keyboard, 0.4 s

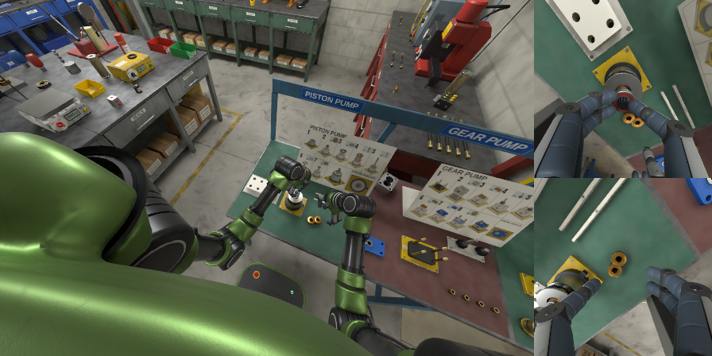R 258 745 288, 0 100 0, 45 0 -89, 62, tips 0 -40 145, 12 39 147, -12 39 146. L 140 739 393, 1 100 -3, 89 1 46, 16, tips 0 17 144, 12 -16 146, -12 -17 146. Base. Camera 1701, 0 85 53, 100 0 0

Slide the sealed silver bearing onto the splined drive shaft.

L> a1 f10 i1 l1 x15
